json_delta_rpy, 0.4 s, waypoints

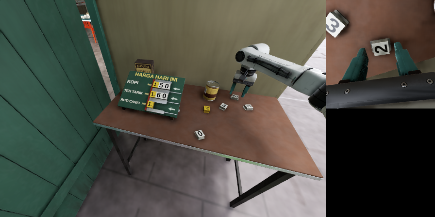R 572 -599 40, -1 0 -100, 98 22 -1, 52. Base. Head -49 43. Camera 497 133 477, 48 -55 -68, -75 -66 0

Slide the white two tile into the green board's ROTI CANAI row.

{"arm": {"position": {"x": 1.0, "y": 0.8, "z": -13.1}, "rotation": {"roll": 0.0, "pitch": 0.0, "yaw": -0.2}}, "base": {"forward": 0.1, "left": 0.0, "turn_left": 0.0}, "head": {"pan": 0.1, "tilt": 0.0}}
